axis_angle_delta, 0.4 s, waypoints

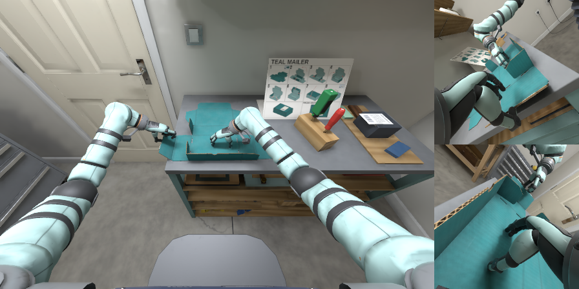R 541 -18 14, 2 2 -100, 15 99 2, 68, tips 12 -2 104, 18 80 105, 3 78 106. L 538 225 53, 4 -16 -99, -18 97 -17, 26, tips 13 -13 90, 13 -65 91, 5 -36 62. Base. Head 0 46. Camera 111 3 546, 63 0 -77, 0 -100 0

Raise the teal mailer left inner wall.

right position: -0.1 -0.2 -1.4; rotation: -0.72 0.67 0.15 1.6; thumb: 0.0 0.3 0.0; index: 0.0 0.0 0.0; middle: 0.0 0.8 0.2
left position: 0.2 -1.2 -0.3; rotation: -0.75 0.65 0.08 0.9; gripper: 2.3; thumb: 0.2 -0.3 -0.1; middle: 0.0 0.0 0.0
base: 0.0 0.0 0.0
head: 0.9 0.0
